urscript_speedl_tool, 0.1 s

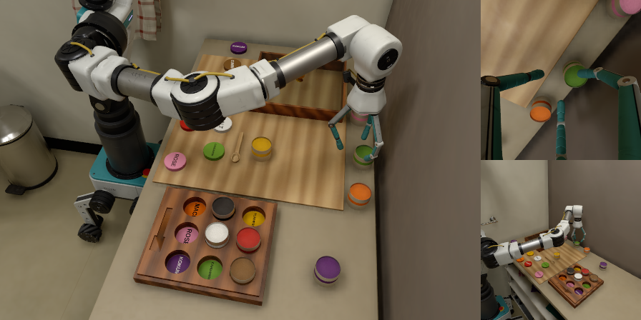R 294 784 683, 8 100 -1, 99 -8 -11, 67, tips 0 -40 199, 35 19 199, -34 20 200. Base. Camera 870, 0 78 63, 100 1 0

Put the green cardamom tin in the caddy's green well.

speedl(in_tool([0.039, 0.051, 0.054, 0.00, 0.01, 0.17]), a=5)
rq_move(157)
set_thumb([0.000, 0.000, 0.000])
set_index([0.000, 0.000, 0.000])
set_middle([0.000, 0.000, 0.000])
set_base([0.000, 0.000, 0.00])
